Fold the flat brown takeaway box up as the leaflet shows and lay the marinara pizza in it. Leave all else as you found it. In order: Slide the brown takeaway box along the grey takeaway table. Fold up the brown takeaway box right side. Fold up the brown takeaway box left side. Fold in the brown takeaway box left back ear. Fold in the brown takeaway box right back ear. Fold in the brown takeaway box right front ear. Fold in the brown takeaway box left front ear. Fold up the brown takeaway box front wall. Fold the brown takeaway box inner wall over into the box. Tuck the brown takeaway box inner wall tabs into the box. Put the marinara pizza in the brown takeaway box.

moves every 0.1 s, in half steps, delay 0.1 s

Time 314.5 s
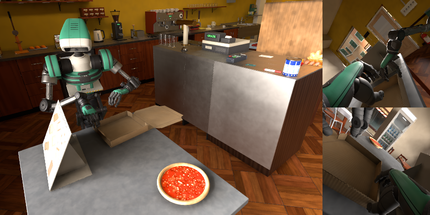C527 R385674541516597480560474424065t515510625i521584626m505595624r488586622l473583611e285662591 L414649569465578449552562559036t515479625i521428625m504427625r487427621l472425609e434654683

R484422519499496498500i500506500m499497501r500503500l499507498 L510490532
R482422520495490491500t500492500i500507500m500504500r500507500l500507498 L503498505501498502500
R483442515489482486500m500502500r500503500l499507498 L502502499
R486456511486474480500t500493500i500507500m500508500r500508500l499510496 L500500500500500500500
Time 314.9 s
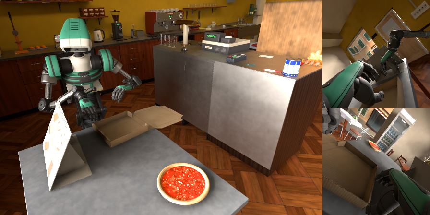C527 R382661544519596479561472426073t515502625i521591626m504590626r487591622l473589609e283660588 L416646577461574445543567560039t515480624i521426625m504426625r487425621l472423609e433655693

R486460508484472477500m500503500r500503500l499505498
R486462508484472477500t500494500i500506500m500507500r500507500l499507497 L500500500
R486464508484472477500m500504500r500503500l500503499
R486464508484472477500t500494499i500506499m500509500r500507500l500506497
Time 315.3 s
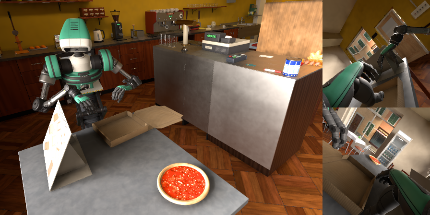C527 R380652546537589474569455443088t515495625i521599626m504596626r487597622l472597606e271659589 L416646577461574445543567560039t515480624i521426625m504426625r487425621l472423609e433655694

R488464507483472475500t500498499i500502499m500504499r500503500l500503499
R488462507483472475500t500495499i500504499m500506500r500506500l500504498
R488464507484472477500m500503499
R491476505488480484500l500502499
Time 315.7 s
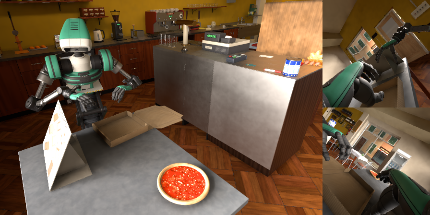C527 R378643548557578473569437464096t515491624i521603625m504604625r487604622l472602603e259656590 L416646577461574445543567560039t515480624i521426625m504426625r487425621l472423609e433655693

R496490500m500501500
hold
hold
hold
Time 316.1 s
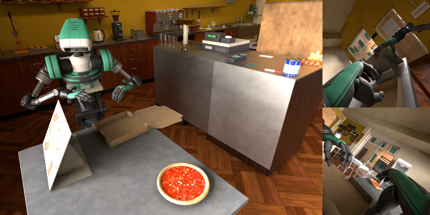C527 R377640548564572474567431474096t515488623i521606624m504607626r487607622l472604602e254652589 L416646577461574445543567560039t515480624i521426625m504426625r487425621l472423609e433655693

hold
hold
L499498503
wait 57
B501502500
B502507501
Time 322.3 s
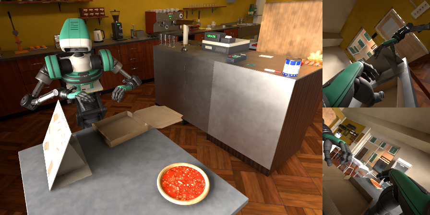C527 R377640548564572474567431473096t515488623i521606624m504607626r487607622l472604602e254652589 L416646577461574445543567560039t515480624i521426625m504426625r487425621l472423609e433655694

B504513501
B506519502
B508524502
B509530503
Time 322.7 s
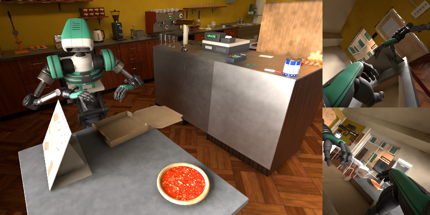C527 R384640550565572475567431474096t515488623i521606624m504607626r487607622l472604602e262652590 L423646579462574445543567561039t515480624i521426625m504426625r487425621l472423609e441655696

B511536503
B512541504
B514546504
B515550505
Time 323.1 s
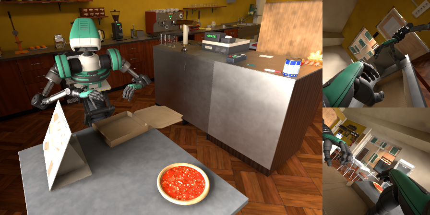C527 R398640553565572475567431474096t515488623i521606624m504607626r487607622l472604602e275652592 L437646582462574445543567561039t515480624i521426625m504426625r487425621l472423609e453655699

B517555505
B518558506
B519562506
B520565506
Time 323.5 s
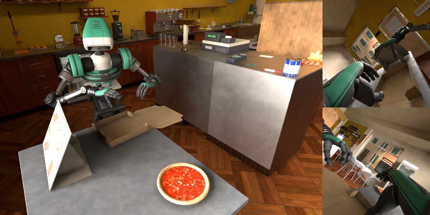C527 R423640558565572476568431475096t515488623i521606624m504607626r487607622l472604602e299652595 L461646588463574444542567562039t515480624i521426625m504426625r487425621l472423609e475655705

B521568506
B521570507
B522572507
B522573507
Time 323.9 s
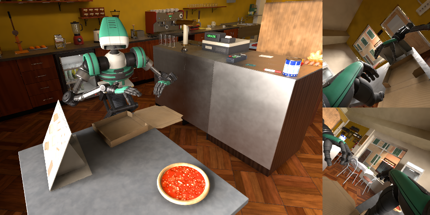C527 R458640567566572478568431477096t515488623i521606624m504607626r487607622l472604602e338652602 L496646598464574443540567562039t515480624i521426625m504426625r487425621l472423609e511655716

B523573507
B522574507
B523574507
B522573506
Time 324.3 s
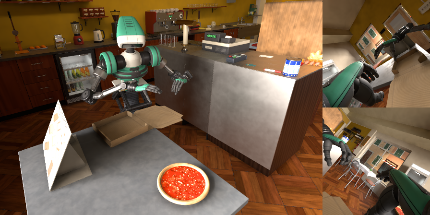C527 R492640575566572479569431478096t515488623i521606624m504607626r487607622l472604602e371652608 L529646607465574443539567563039t515480624i521426625m504426625r487425621l472423609e542655726

B522571506
B521569507
B521567507
B520564506
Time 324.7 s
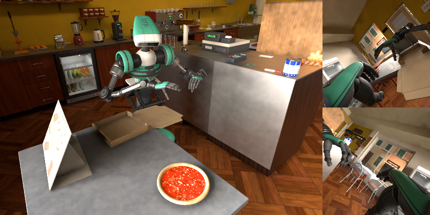C527 R521640583566572480569431479096t515488623i521606624m504607626r487607622l472604602e394652613 L557646616466574442538567564039t515480624i521426625m504426625r487425621l472423609e564655733

B518561505
B517558505
B516554505
B515549505
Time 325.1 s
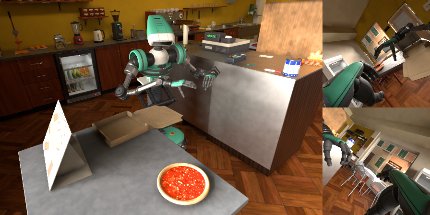C527 R549640592567572481569431480096t515488623i521606624m504607626r487607622l472604602e422652620 L585646625467574442537567564039t515480624i521426625m504426625r487425621l472423609e589655742

B514544505
B513540504
B511534503
B509529502
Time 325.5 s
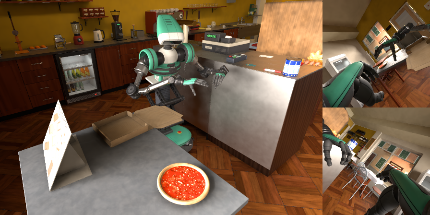C527 R569640598567572482570431481096t515488623i521606624m504607626r487607622l472604602e442652624 L605646632468574441536567565039t515480624i521426625m504426625r487425621l472423609e608655749

B507523502
B505517502
B503511501
hold
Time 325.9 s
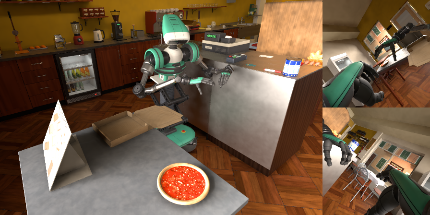C527 R580640602567572482570431482096t515488623i521606624m504607626r487607622l472604602e453652627 L616646636468574441535567565039t515480624i521426625m504426625r487425621l472423609e618655753

B501502500
B502501499
B504502497
B505502495
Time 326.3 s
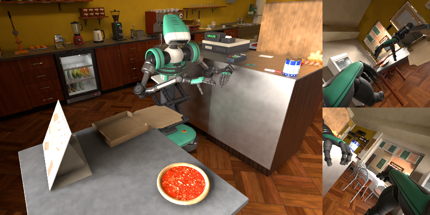C527 R581640602567572482570431482096t515488623i521606624m504607626r487607622l472604602e454652628 L617646636468574441536567565039t515480624i521426625m504426625r487425621l472423609e620655754

B507503494
B508504492
B509504492
B509504491
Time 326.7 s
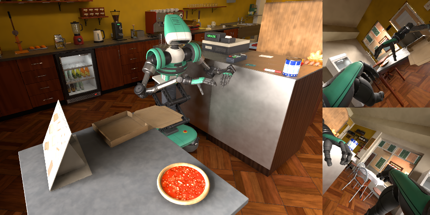C527 R582640600567572481569431481096t515488623i521606624m504607626r487607622l472604602e455652627 L618646633467574441537567564039t515480624i521426625m504426625r487425621l472423609e623655750

B509505491
B509505491
B509504492
B508504493
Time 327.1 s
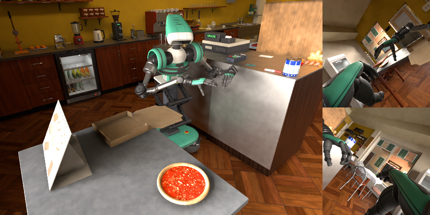C527 R583640596566572479569431479096t515488623i521606624m504607626r487607622l472604602e457652627 L619646628466574442538567564039t515480624i521426625m504426625r487425621l472423609e627655745

B507504493
B506503494
B504502496
B503501498
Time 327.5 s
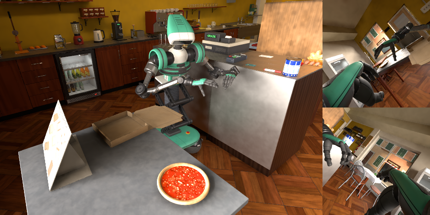C527 R583640593566572478568431477096t515488623i521606624m504607626r487607622l472604602e458652626 L621646624465574443540567563039t515480624i521426625m504426625r487425621l472423609e631655741

R498498501 L498498501
hold
hold
hold
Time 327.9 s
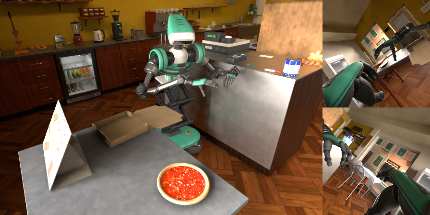C527 R583640592566572478568431477096t515488623i521606624m504607626r487607622l472604602e458652626 L621646623464574443540567563039t515480624i521426625m504426625r487425621l472423609e631655741

hold
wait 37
B501500499
B504501493
B511504484
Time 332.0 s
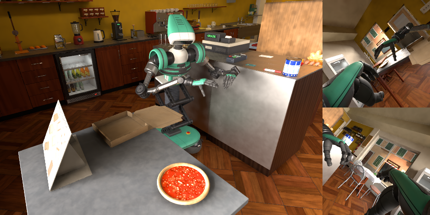C527 R583640592566572478568431477096t515488623i521606624m504607626r487607622l472604602e458652626 L621646623464574443540567563039t515480624i521426625m504426625r487425621l472423609e632655740

B519507472
B526508462
B531509454
B536511447
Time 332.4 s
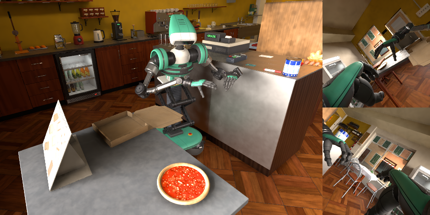C527 R580640584564572473566431472096t515488623i521606624m504607626r487607622l472604602e457652626 L619646612460574446544567559039t515480624i521426625m504426625r487425621l472423609e639655728

B539512442
B540512440
B540511442
B538511445
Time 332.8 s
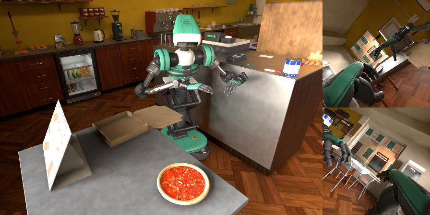C527 R570640565559572463561431462096t515488623i521606624m504607626r487607622l472604602e456652627 L613646586452574453553567552039t515480624i521426625m504426625r487425621l472423609e651655698

B534510450
B529509457
B523507466
B515505477
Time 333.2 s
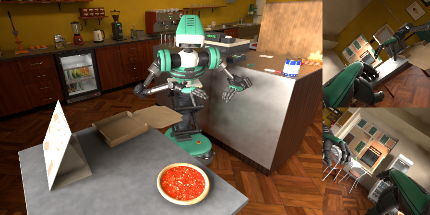C527 R557640548552572454554431452096t515488623i521606624m504607626r487607622l472604602e454652627 L603646562445574461561567543039t515480624i521426625m504426625r487425621l472423609e658655664

B507502489
B504502495
B506506494
B511512488
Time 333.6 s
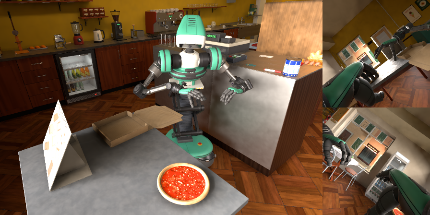C527 R553640545551572453553431451096t515488623i521606624m504607626r487607622l472604602e454652628 L601646558444574463562567540039t515480624i521426625m504426625r487425621l472423609e659655660

B517517483
B523521478
B528525473
B532529468
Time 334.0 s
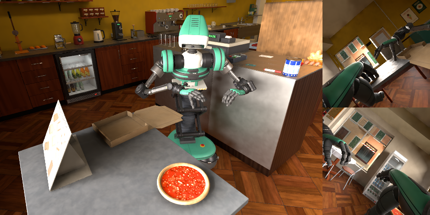C527 R554640538548572450550431448096t515488623i521606624m504607626r487607622l472604602e460652626 L602646548442574466564567537039t515480624i521426625m504426625r487425621l472423609e667655644

B535532464
B538535462
B541537460
B543538458
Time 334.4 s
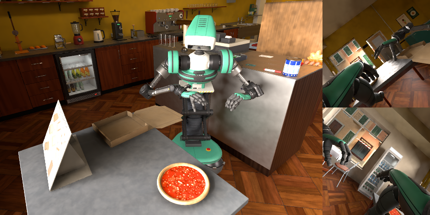C527 R554640527543572446545431444096t515488623i521606624m504607626r487607622l472604602e468652623 L603646533439574472568567531039t515480624i521426625m504426625r487425621l472423609e675655625

B544538457
B543539457
B542538458
B540536459
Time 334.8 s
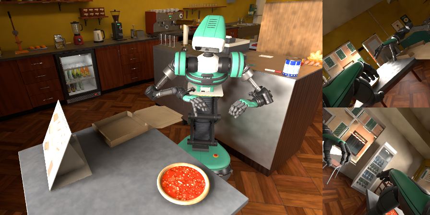C527 R553640511536572441538431438096t515488623i521606624m504607626r487607622l472604602e479652617 L602646510436574479571567522039t515480624i521426625m504426625r487425621l472423609e685655593

B538534462
B535532465
B531529469
B527524473
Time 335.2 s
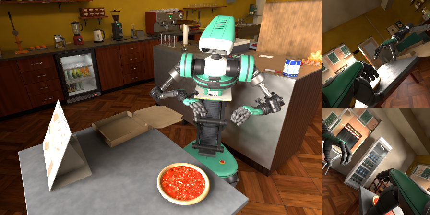C527 R550640497529572437531431435096t515488623i521606624m504607626r487607622l472604602e488652611 L598646491434574487573567514039t515480624i521426625m504426625r487425621l472423609e690655564

B522520478
B516515484
B510510489
B505505495
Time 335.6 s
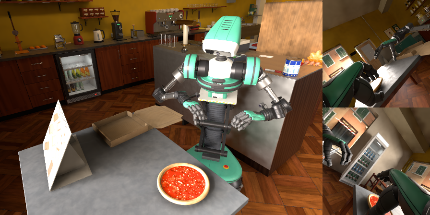C527 R547640489525572436526431433096t515488623i521606624m504607626r487607622l472604602e493652607 L595646480434574491574567510039t515480624i521426625m504426625r487425621l472423609e692655547

B504503497
B507504496
B514507491
B520510487
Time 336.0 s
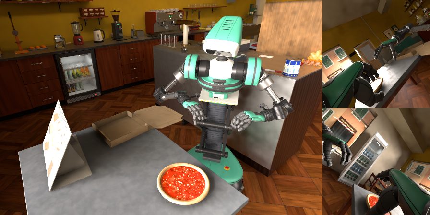C527 R546640488524572435525430433096t515488623i521606624m504607626r487607622l472604602e494652606 L594646478433574492574567508039t515480624i521426625m504426625r487425621l472423609e692655543

B526513483
B531515480
B535517477
B538518476
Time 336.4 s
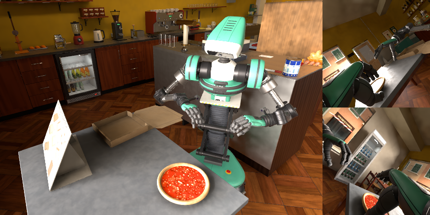C527 R541640477520572434521431431096t515488623i521606624m504607626r487607622l472604602e495652597 L588646465433574495574567504039t515480624i521426625m504426625r487425621l472423609e689655522

B541519474
B542520473
B541520473
B539519475
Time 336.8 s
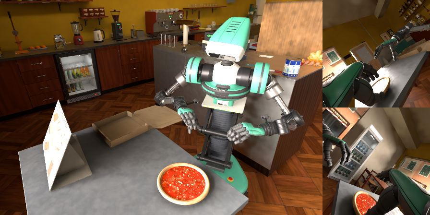C527 R533640465516572433517431430096t515488623i521606624m504607626r487607622l472604602e496652589 L580646450433574500574567499039t515480624i521426625m504426625r487425621l472423609e685655503

B537518476
B534517478
B529515481
B524512485
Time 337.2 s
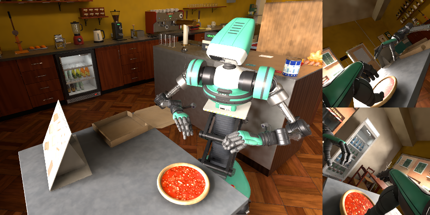C527 R524640452511572432511431429096t515488623i521606624m504607626r487607622l472604602e496652578 L569646433433574505574567494039t515480624i521426625m504426625r487425621l472423609e677655476

B518509488
B511505492
B505502497
hold
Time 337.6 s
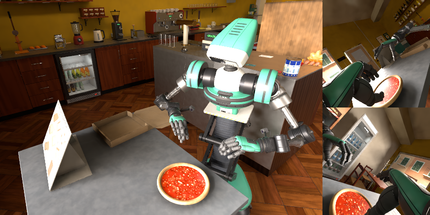C527 R520640447509572431509431428096t515488623i521606624m504607626r487607622l472604602e496652575 L565646427433574507574567492039t515480624i521426625m504426625r487425621l472423609e675655469

hold
hold
hold
hold
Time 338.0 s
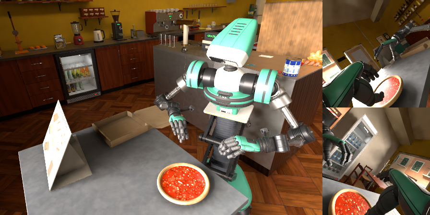C527 R520640447509572431509431429096t515488623i521606624m504607626r487607622l472604602e496652574 L565646427433574507574567491039t515480624i521426625m504426625r487425621l472423609e675655468

hold
hold
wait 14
R495502499 L498502497
R469516484493496500500 L487516475500500504500
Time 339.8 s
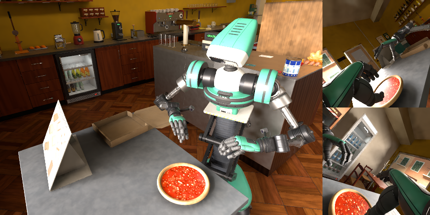C527 R520640447509572431509431428096t515488623i521606624m504607626r487607622l472604602e496652574 L565646427433574507574567491039t515480624i521426625m504426625r487425621l472423609e675655468

R443530471486494497500 L478530455501500509500
R444530473486496497500 L477530458502500508500
R462518483492498498500 L486520473500500504500
R478508490495498499500 L492510484499500503500
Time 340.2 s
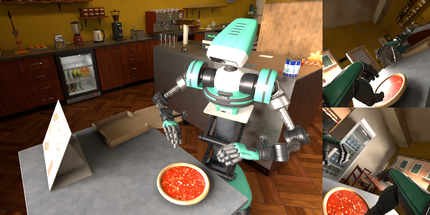C527 R511645442512567426510425434096t515488623i521605624m504607626r487607622l472604602e491646575 L561651419430571508571570492039t515480624i521426625m504426625r487425621l472423609e667658467

R481508492496498500500 L495510487499500503500
R480510491496498500500 L493510485499498503500
R487510487495496499500 L492510484499498503500
R489508486495496499500e455418483 L491510482499500503500
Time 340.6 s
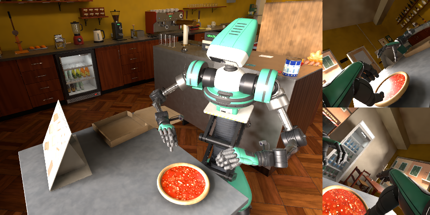C527 R507647440513564424511423437096t515488623i521605624m504607626r487607622l472604602e487639574 L559653416429570507569572492039t515480624i521426625m504426625r487425621l472423609e664659467

R474512488495498499500e454396478 L490512480502500503500
R455516487495502499500e466406474 L490516476500500504500
R460520487492498498500e483442471 L486520473500500504500
R460522484492496498500e493470469 L484522470500500504500
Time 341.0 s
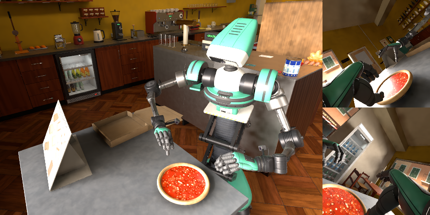C527 R501650437515560421511420441096t515488623i521605624m504607626r487607622l472604602e479621569 L557656412427568508567574492039t515480624i521426625m504426625r487425621l472423609e659659465

R457526479492494498500 L481524465501498506500
R445534470489494497500 L478532455501498509500
R441542468486494497500 L475542454502500511500
R459550471486496497500 L474548464501500509500
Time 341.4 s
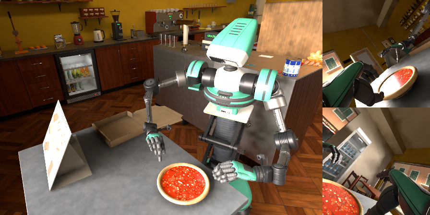C527 R492654433518554418511416447096t515488623i521605624m504607626r487607622l472604602e480620562 L553661405424564508564577493039t515480624i521426625m504426625r487425621l472423609e652659464

R482556478489498497500 L476554479501500509500
R502560485490500499500 L480558493501498509500
R508550490493500500500 L487552501500498507500
R506530494 L492530502
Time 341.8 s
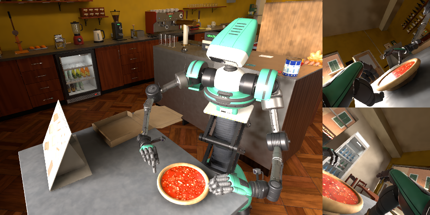C527 R487667427522546414511411455096t515488623i521605624m504607626r487607622l472604602e485629550 L548674400419558509558582494039t515480624i521426625m504426625r487425621l472423609e640659463

hold
hold
R503498501
hold
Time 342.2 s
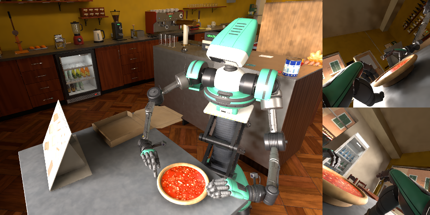C527 R487669427522545414511411456096t515488623i521605624m504607626r487607622l472604602e486630549 L547676400418557509557582494039t515480624i521426625m504426625r487425621l472423609e639659463

hold
L502498499
L502498499
hold
hold
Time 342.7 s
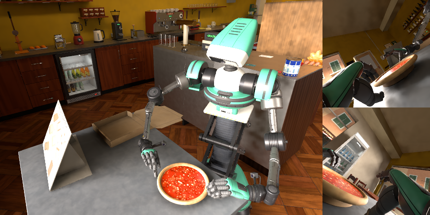C527 R488669427522546414511411456096t515488623i521605624m504607626r487607622l472604602e485630550 L547676400419557509557582494039t515480624i521426625m504426625r487425621l472423609e639659463

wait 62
R505502492 L488504503
R511506484500502500500 L477506504
R515506479 L471504506
R515502479 L474502504
